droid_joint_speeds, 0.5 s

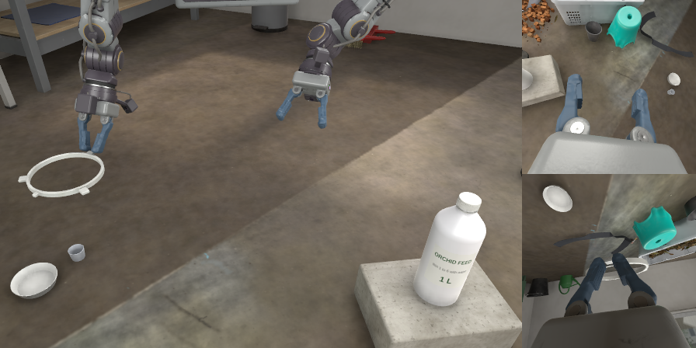R joints 119 4 -15 128 -1 42 17, 343 -340 371, 50 -24 -83, 44 90 0, 11. L joints 107 31 33 128 -5 48 115, 388 82 423, 67 -41 -62, -53 -85 0, 72. Torso joints 16. Base. Camera 1105 -132 810, -80 15 -58, 17 98 1

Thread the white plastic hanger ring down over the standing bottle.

[0.16, 0.01, -0.08, -0.06, -0.14, -0.22, -0.21, 1.00, 0.00, 0.00, 0.00, 0.00, 0.00, 0.00, 0.00, 0.00, 0.000, 0.000, 0.000, 0.000]
